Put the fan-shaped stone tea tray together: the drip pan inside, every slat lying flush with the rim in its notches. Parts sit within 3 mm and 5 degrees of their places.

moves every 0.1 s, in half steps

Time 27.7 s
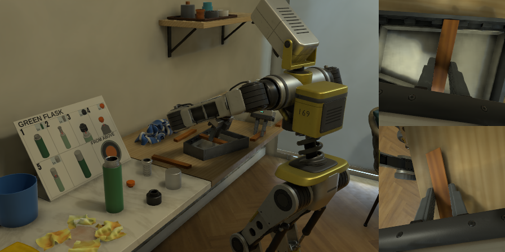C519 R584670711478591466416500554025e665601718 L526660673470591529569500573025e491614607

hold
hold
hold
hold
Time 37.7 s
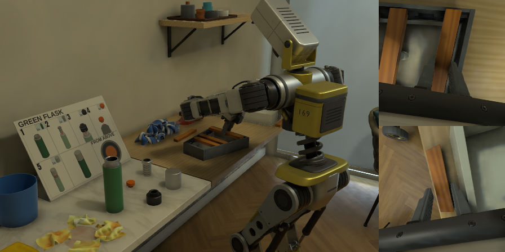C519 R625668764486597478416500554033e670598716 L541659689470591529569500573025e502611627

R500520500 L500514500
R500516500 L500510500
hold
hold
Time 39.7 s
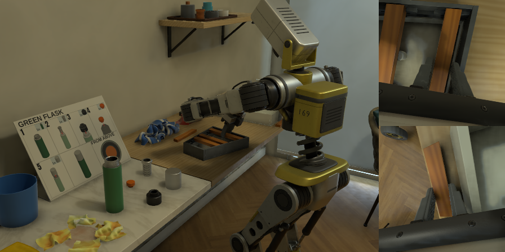C519 R625671764486597479416500554025e669599716 L541661689470591529569500573033e503612627

R500472500 L500480500
R499444498500502500500 L494460494
R498418497 L483440487500504500500
R484408484500506500500 L464436470500510500517
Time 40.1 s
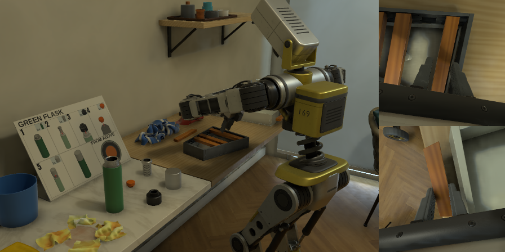C519 R625660764486597479416500555025e672595716 L540653688470591529569500572033e500609626

R464414466498514501500e520466495 L440446450500518500500
R444438445498524501500 L425464435500522500500
R430468432500530500500 L418478432499524498500
R423492425500534500500 L418486432500524500500
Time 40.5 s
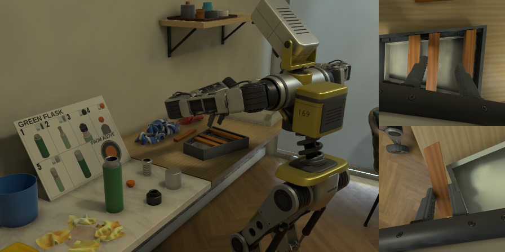C519 R614646754483597482426499567025e676591714 L525644675475591534580499561050e487603607

R420500424498536501500 L417488430500524500500
R420502424498538501500 L418490428498526501500
R420502424498538501500 L416490429498526501500
R420502424498538501500 L416492429500524500500e501462360
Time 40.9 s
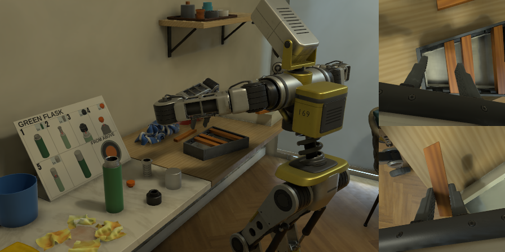C519 R597647737478597487447500585025e675592715 L507642660482591538590500544050e480598577

R420502424500536500500 L416490429500524500500
R422502423500536500500 L416490429500524500500
R422502423498538501500 L416490429500524500500
R421502426498538501500 L416490429500526500500
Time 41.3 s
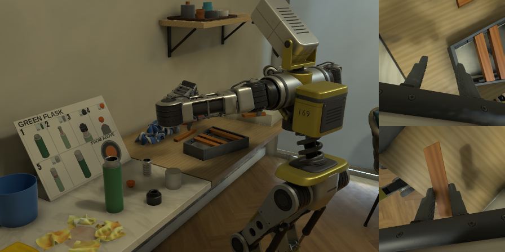C519 R580647721476597493472500596025e666594719 L489640645489591541596499528050e485590551

R421502426500538500500e422506521 L416490429499526503500
R421500426500538500500 L419490429499524503500
R423500425501536502500 L423490432500522500500
R423502425501536502500 L434492444500516500500
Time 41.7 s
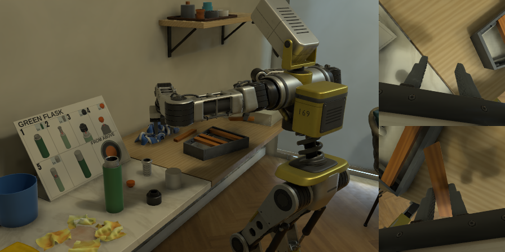C519 R563647704475597500498499600025e647596723 L471637630496591542599500510050e493585537

R422502423498538501500 L453496460
R423502425498538501500 L472498477498504501500
R423502425500538500500
R423500425500538500500
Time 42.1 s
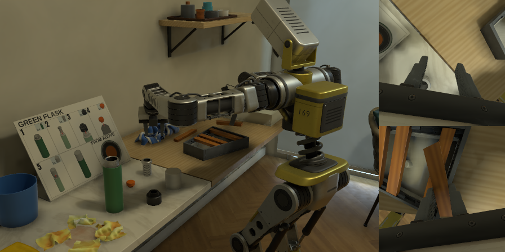C519 R546648688475597507526500597025e622599720 L465636624498591542600500506050e495584534

R423500425500536500500e387500458
R425502424500536500500 L500500500
R425502424501536502500
R425502424499536503500
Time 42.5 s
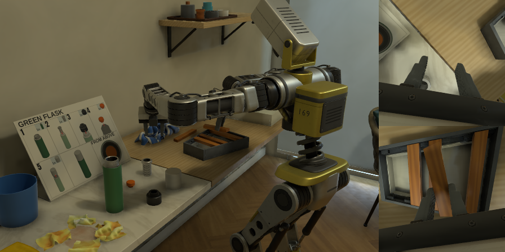C519 R530648671479597513551499586025e598599709 L465636624497591542600500506050e495584535

R423502425499534503500
R429512431500528500500
R441526440500518500500
R459532459499508503500
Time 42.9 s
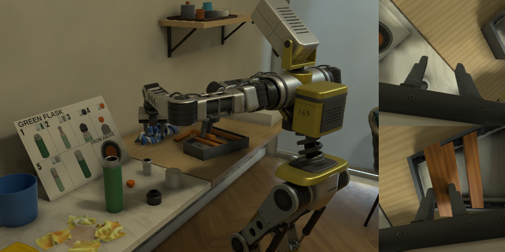C519 R515651657482597518568499574025e582600691 L465637624497591542600500506050e495584535

R482532481499502503500
R496524498
R500512500500500500500
hold
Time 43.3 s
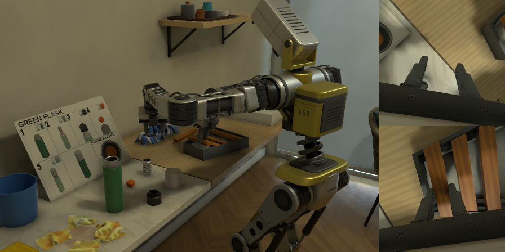C519 R513656654481597518569500573025e580603688 L465636624497591542600500506050e495584535

hold
hold
R500502500
R500506500
